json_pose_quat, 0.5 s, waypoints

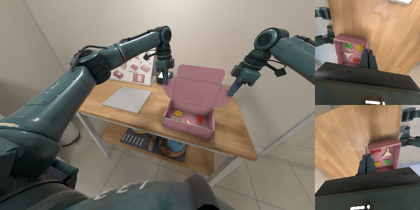R 591 -159 182, 1 14 -99, -100 5 -1, 2. L 604 145 180, -1 -14 -99, 100 -5 0, 2. Base. Head 19 40. Camera 110 27 446, 73 24 -64, 32 -95 0
{"right": {"position": [0.591, -0.159, 0.182], "rotation": [0.054, -0.687, 0.723, 0.047], "gripper": 0.002}, "left": {"position": [0.604, 0.145, 0.180], "rotation": [0.048, 0.722, 0.688, -0.049], "gripper": 0.002}, "base": [0.000, 0.000, 0.000], "head": [0.324, 0.700]}

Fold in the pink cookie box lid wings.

{"right": {"position": [0.579, -0.156, 0.181], "rotation": [0.061, -0.565, 0.822, 0.038], "gripper": 0.000}, "left": {"position": [0.591, 0.143, 0.180], "rotation": [0.053, 0.606, 0.792, -0.044], "gripper": 0.000}}
